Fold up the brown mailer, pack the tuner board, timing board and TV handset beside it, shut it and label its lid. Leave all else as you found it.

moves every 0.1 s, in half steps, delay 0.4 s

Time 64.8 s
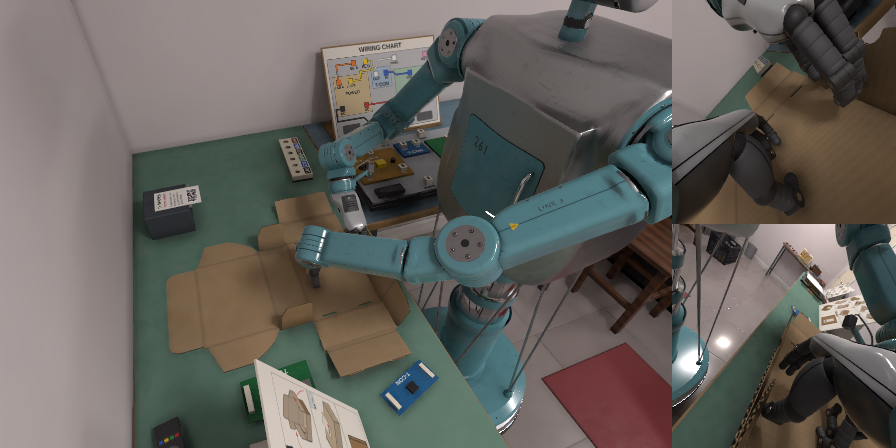C543 R515674419501600496524495403055t514512624i521582626m504582625e544633503 L489684404499600499530499405030t514484607i516422607m506456574e554611353

R439492534488526498500t501499500
R448492541486526498500t500499500
R481474522500514500500
R517452496514502502500
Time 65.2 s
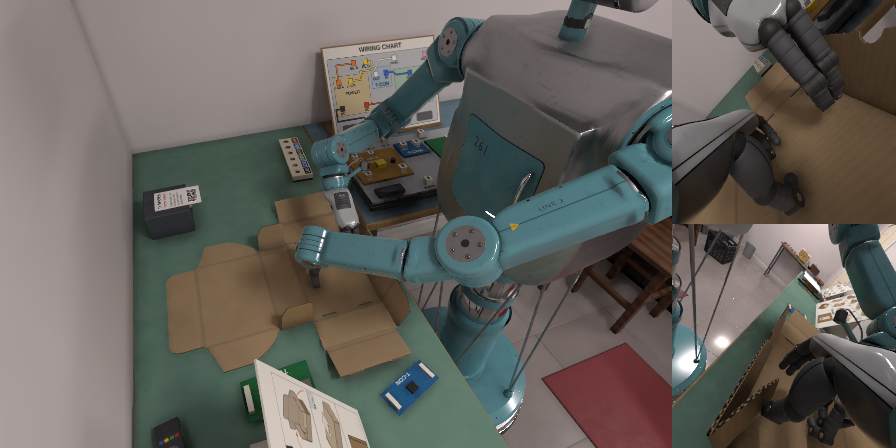C543 R508673420501600494520494402055t515513624i521582626m504582625e541631503 L489684404499600499530499405030t514484607i516422607m506456574e554611353

R534444484514512502500
R538450487506528499500
R550468489502536498500e539514507 Lt502503502
R562486488500536500500e556524503
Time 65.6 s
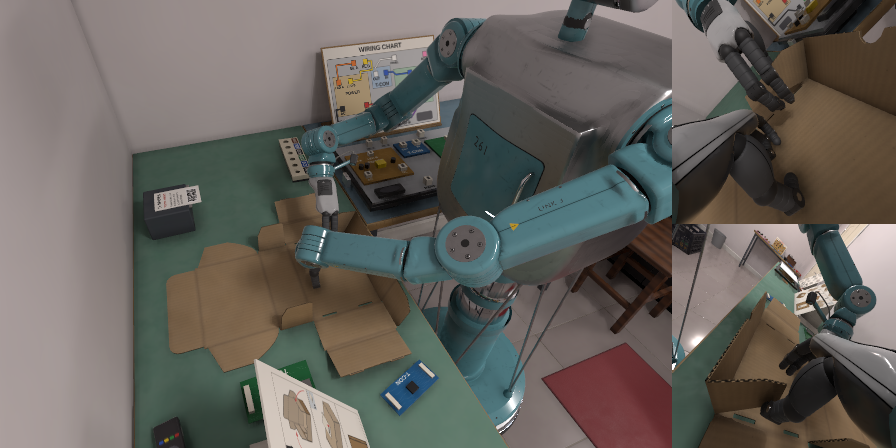C543 R501668426501600491507490401056t516512624i521582626m504582625e541629507 L489684404499600499530499405030t514484607i516422607m506456574e554611353

R564502490500538500500
R555514495500538500500
R536530499500536500500
R518542500500532500500
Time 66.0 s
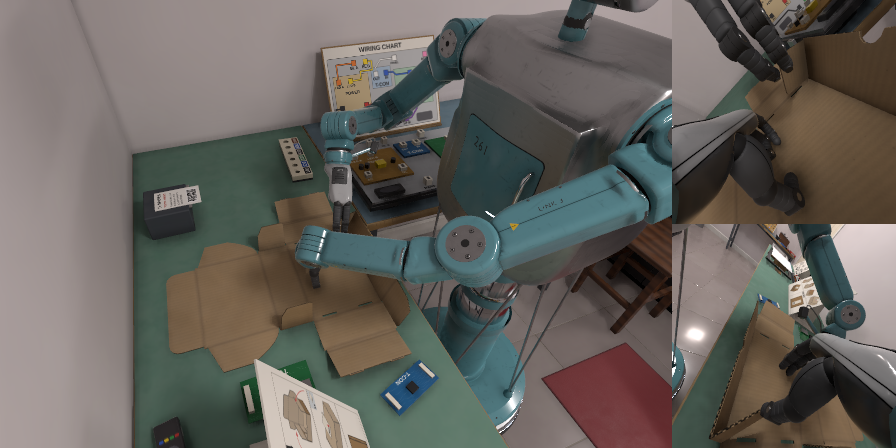C543 R511659423499600496487495401056t515512624i521582626m504582625e548631509 L489684404499600499530500405030t514484607i516422607m506456574e554611353

R504542501500524500500
R492532499500516500500
R476516495500508500500
R465502489
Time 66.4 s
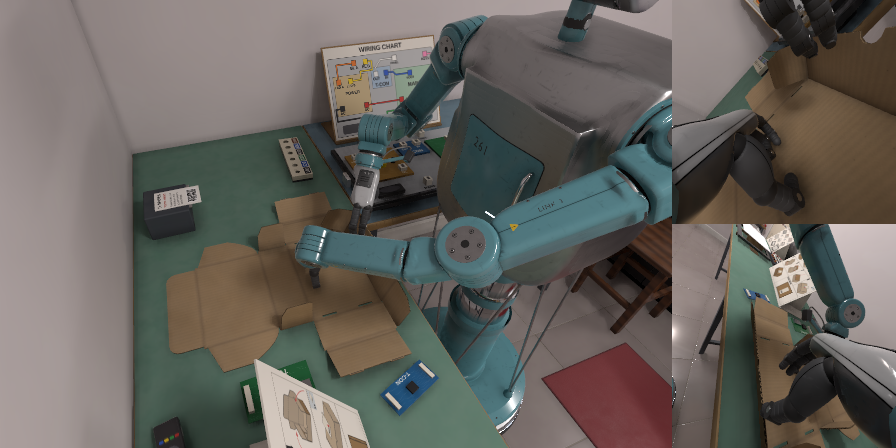C543 R521663422498600496461495408056t515512624i521582626m504582625e563636508 L489684404499600499530500405030t514485607i516422607m506456574e554611353

R459496486
R461496487
R473498492t499500500
R486494496
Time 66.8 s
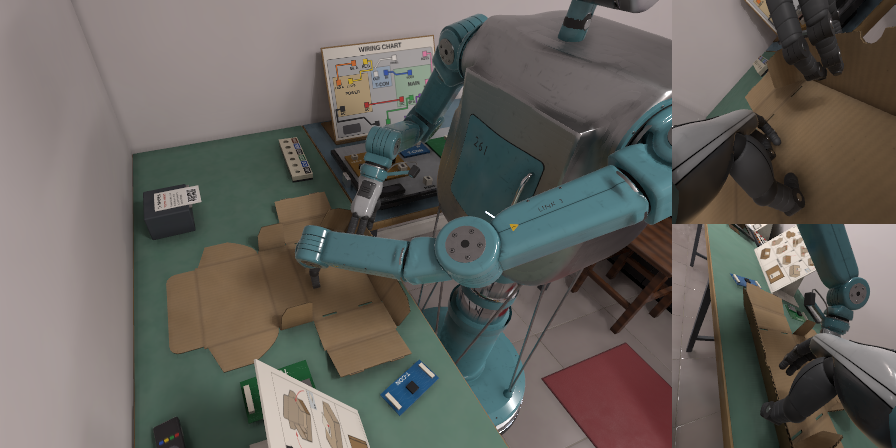C543 R519668422497600496451495413056t515511624i521582626m504582625e564638505 L489684404499600499530500405030t514485607i516422607m506456574e554611353

R498472500500492500500 Li500499501
R506454499500486500500
R504464501500490500500
Lt502502502
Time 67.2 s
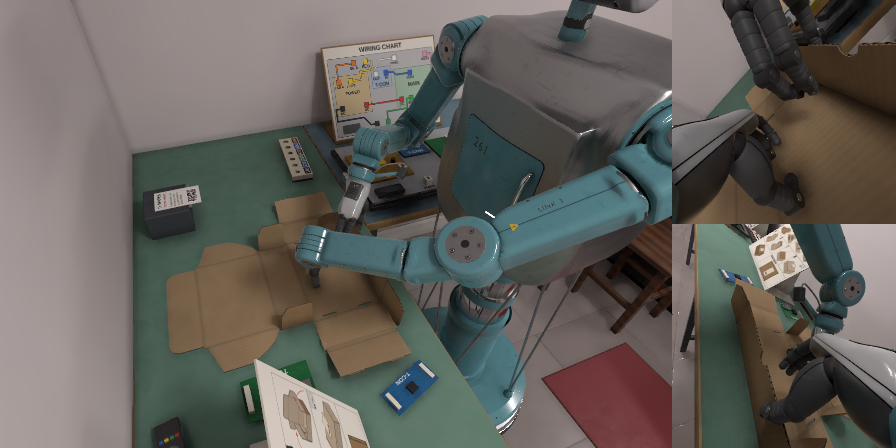C543 R513667420497600496451495413056t516511624i521582626m504582625e560638502 L489684404499600499530500405030t514485607i516422607m506456574e554611352

hold
Lt501502502
hold
hold
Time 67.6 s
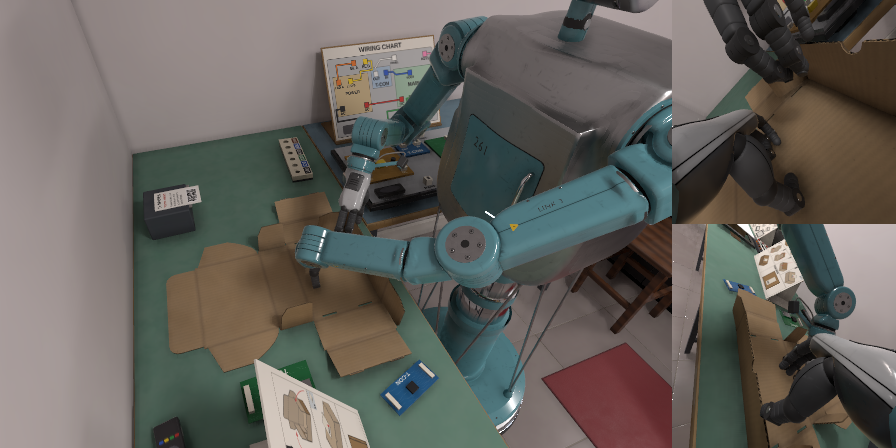C543 R514660420497600496457495410056t515511624i521582626m504582625e555637503 L489684404499600499530500405030t514485607i516422607m506456574e554611352

hold
R496500499
hold
R496502499
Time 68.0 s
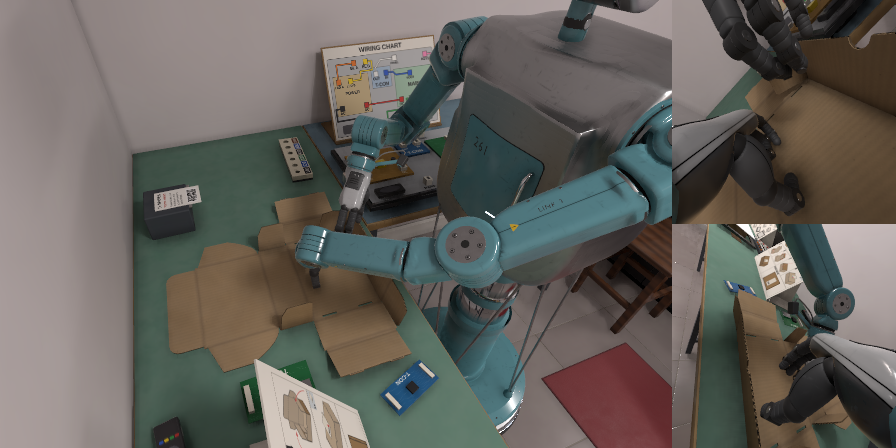C543 R514660420497600496457495410056t515511624i521582626m504582625e555637503 L489684404499600499530500405030t514484607i516422607m506456574e554611352

hold
Li500499501
hold
R492498511496496501500t500506500i500495500m500494500
R482492532491490505500t500511500i500489500m500489500 Lt501503503
R470490559485482508500t500512500i500488500m500488500e512452576
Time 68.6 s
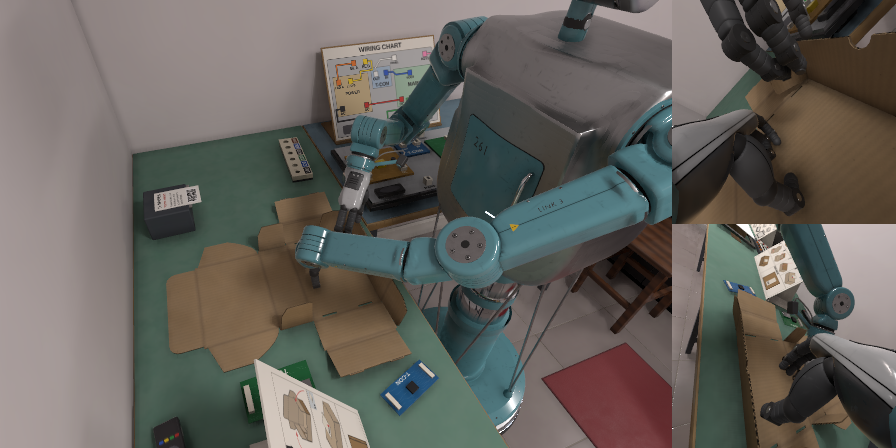C543 R513660419497600496457495410056t515511624i521582626m504582625e555637503 L489684404499600499530500405030t514484607i516422607m506456574e554611352

R457492581476474511500t500511500i500488500m500488500e517428599
R445496594472472514500t500510500i500494500m500494500e513414601
R437504596472472516500t500503500i500494500m500494500e508424576
R431514596472472516500t500504500e509462536
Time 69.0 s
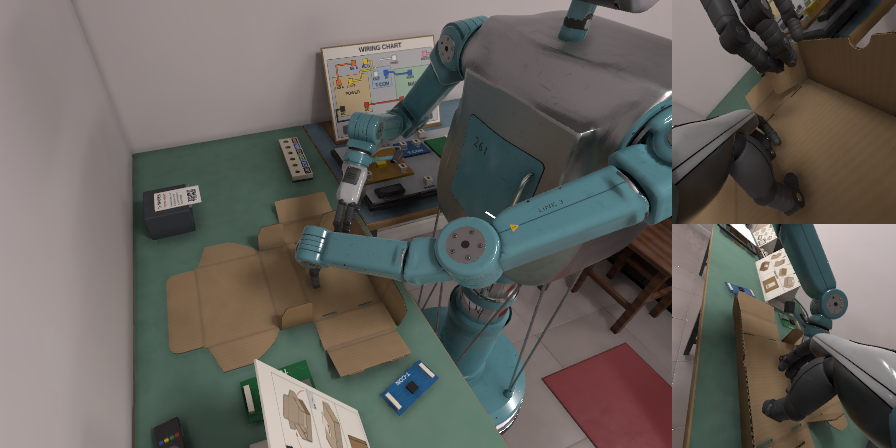C543 R510658426494599489464488407039t515519625i521573626m504573626e556632512 L489684404499600499530500405030t514484607i516422607m506456574e554611353

R429522595472472516500t500502499i500496499m500497499e504504499 Lt501503503
R429528591471472518500t501510498i500493498m500496499
R430534585473470519500t500501500i501500500m500500499
R435538576476472515500i500502500m500501500
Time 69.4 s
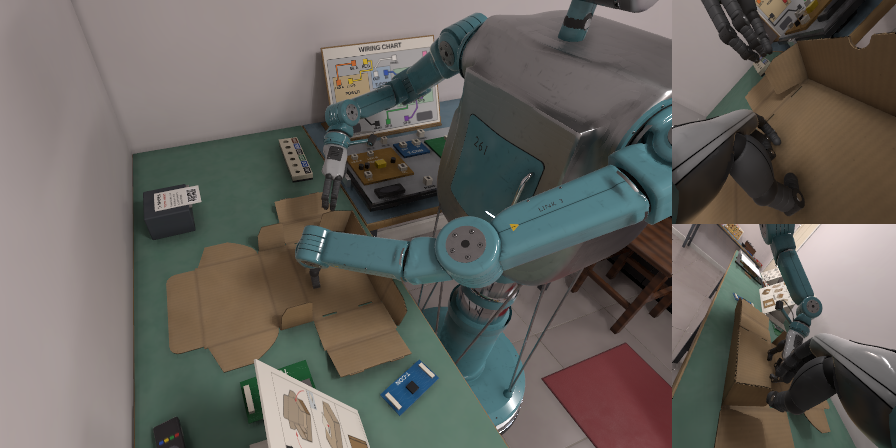C543 R498659445488594468487467407023t515527625i521565626m504565626e559618528 L489684404499600499530500405030t514484607i516422607m506456574e554611353

R445538565478476513500
R452536556482480512500i500501500 Li500498501
R457534547487482508500
R465530538489484507500
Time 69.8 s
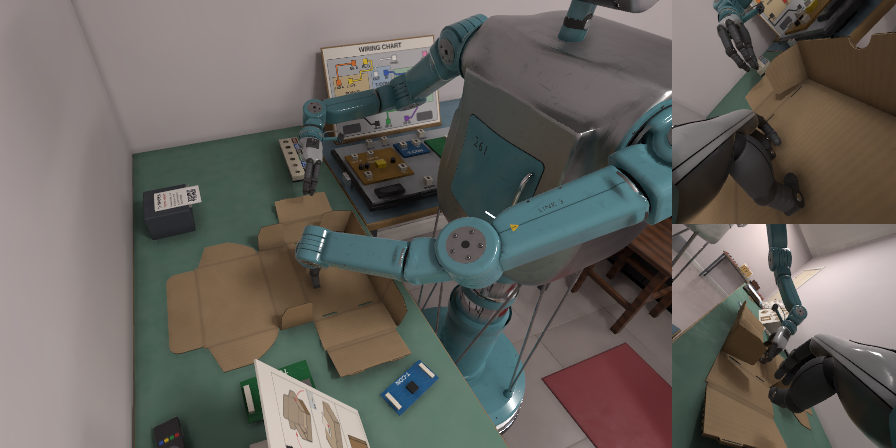C543 R483665463485584447510448415017t515531624i521563625m504564625e552623520 L489684404499600499530500405030t514484607i516422607m506456574e554611352

R476520525493488505500
Lt500503503
hold
hold
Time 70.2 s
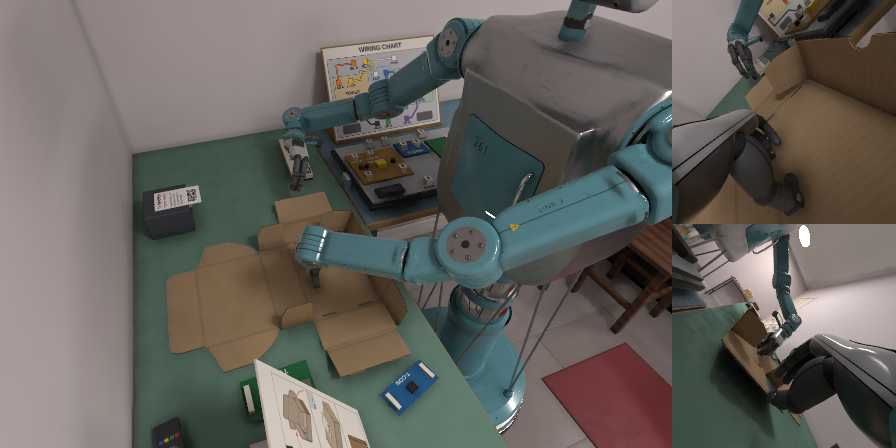C543 R475671474486575435524439424020t515529624i521564625m504564625e534623510 L489684404499600499530500405030t514484607i516422607m506456574e554611352

hold
hold
hold
hold
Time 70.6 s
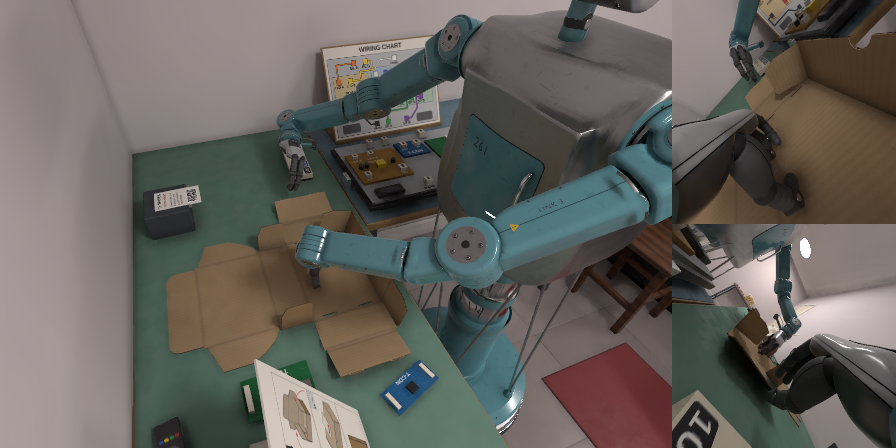C543 R474672475487574434527439426020t515529624i521564625m504564625e530621507 L489684404499600499530500405030t514484607i516421607m506456574e554611352

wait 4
R502510486
R506516473498500498500 Li500499501
R508518467
R508516469
R508516473
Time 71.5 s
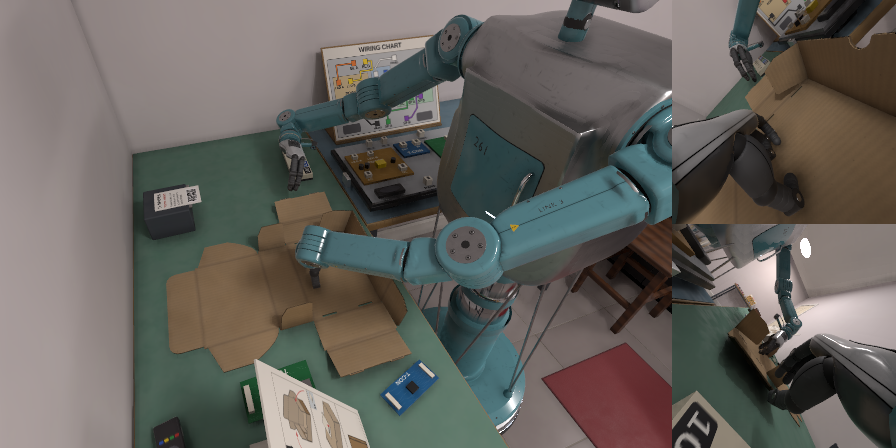C543 R474672474487574434527439425020t515529624i521564625m504564625e530622507 L489684404499600499530500405030t514484607i516421607m506456574e554611352

R505514476
R502510484
R501506492
R499504496
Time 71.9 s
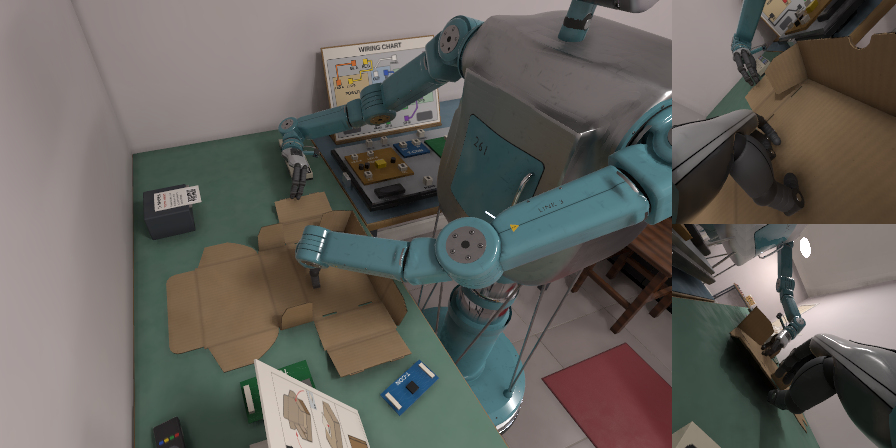C543 R476676467488574434527438426020t515529624i521564625m504564625e533625506 L489684404499600499530500405030t514484607i516422607m506456574e554612352

hold
R498502500
hold
hold
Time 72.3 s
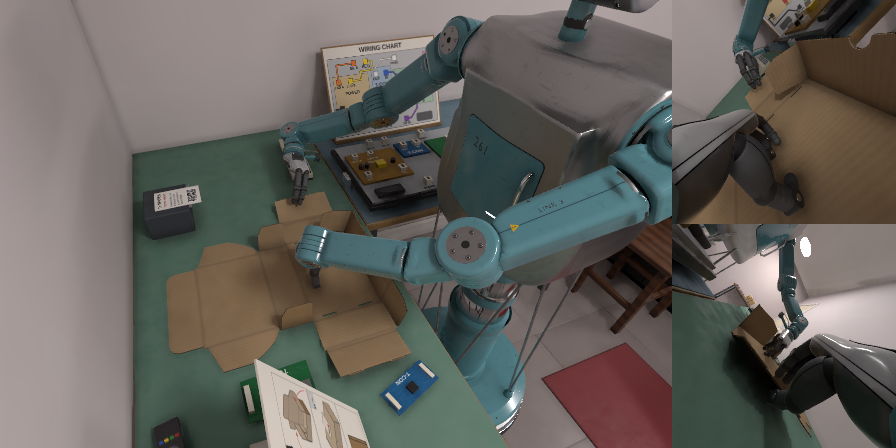C543 R477677465488574434526438426020t515529624i521564625m504564625e535626505 L489684404499600499530500405030t514484607i516422607m506456574e554612352

Rt500506500i500496500m500496500
hold
Rm500496500
Rt500505500i500496500m500496500
Rt500505500m500496501
Ri500496500m500496500
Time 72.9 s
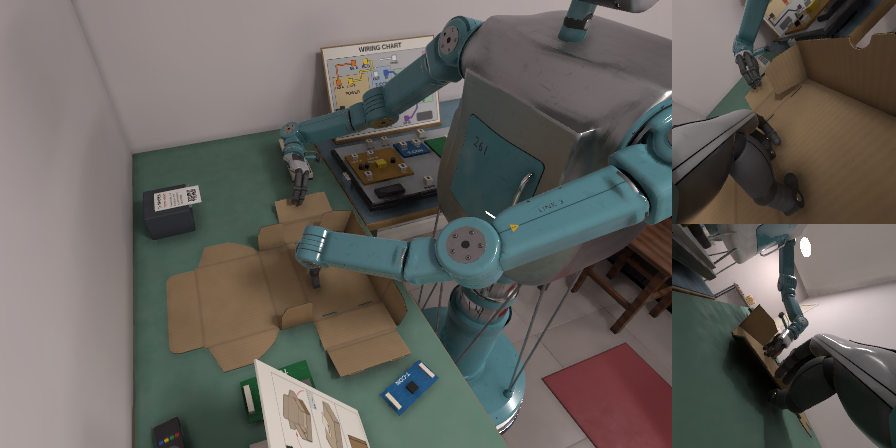C543 R477677465488574434527438426014t515533625i521561625m504562625e535626505 L489684404499600499530500405030t514484607i516422607m506456574e554612352

Rt500505500i500496500m500495500
Rt500500499i500501500m500494500 Lt501504503
hold
Rt500506498i499497499m500500499
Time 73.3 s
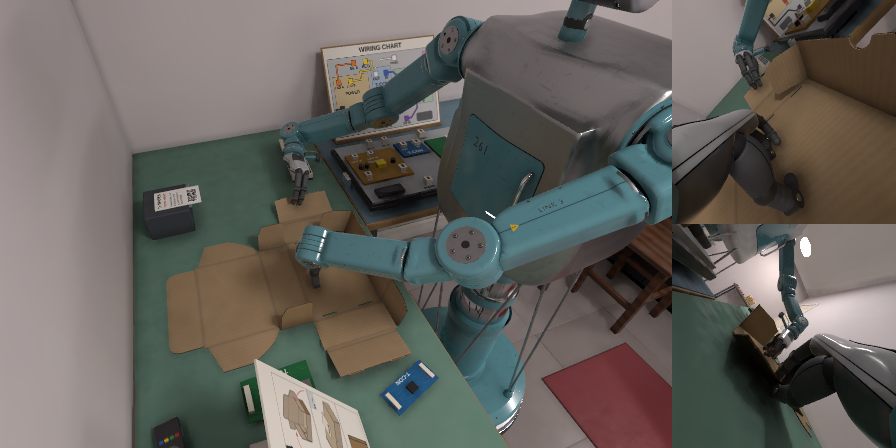C543 R477677465488574434527438426005t515537625i521558625m504557626e535626505 L489684404499600499530500405030t514484607i516422607m506456574e554612352

Rt501513497i499493498m500499498
Rt501519495i499489497m500497498 Lt501503503
Rt502517494i499489496m500495497
Rm500494497
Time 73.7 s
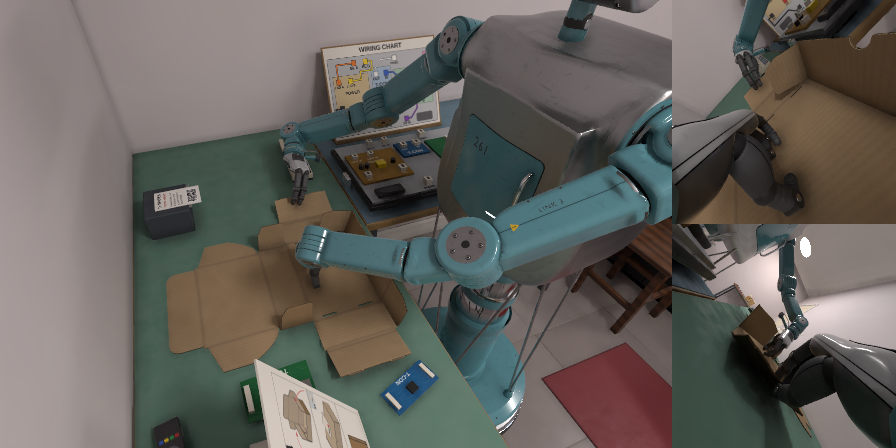C543 R477677465488574434527438426004t515537624i521558625m504554626e535626505 L489684404499600499530500405030t514485607i516422607m506456574e554611352

Ri499488495
Rt501514495m501493497
R496500499
R498494498
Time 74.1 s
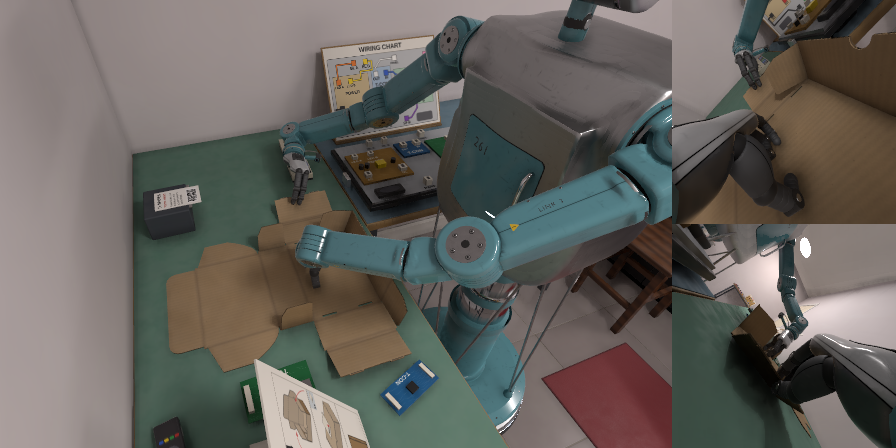C543 R477677465488574434527438426000t515541624i520557625m504555625e535626505 L489684404499600499530499405030t514485607i516422607m506456574e554611352

R499486492506500503500
R502476482518500504500e535496537
R508468471529502508500e546488551
R511468461539504511500e543480552
R514474453545504514500i500491497e528474548
R517478446548502515500e509470540
